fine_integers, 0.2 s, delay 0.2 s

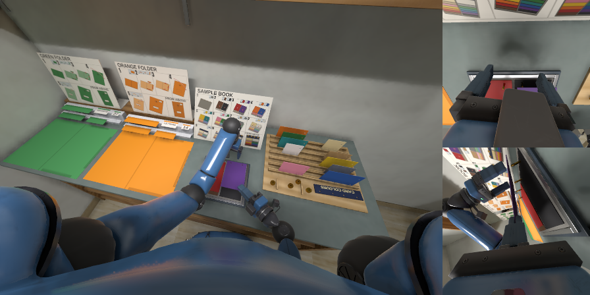R 345 -73 88, 76 63 -18, -27 4 -96, 1. L 550 -18 63, 8 -1 -100, -36 -93 -2, 94. Base. Camera 103 4 731, 58 3 -81, 6 -100 0
34491,-7252,8769,-15252,9227,-4891,139,55025,-1820,6283,-30835,5673,-1266,9400,0,0,0

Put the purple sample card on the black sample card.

34679,-7225,8248,-15228,9240,-4866,39,55046,-1819,6268,-30836,5673,-1261,9400,5,-11,7
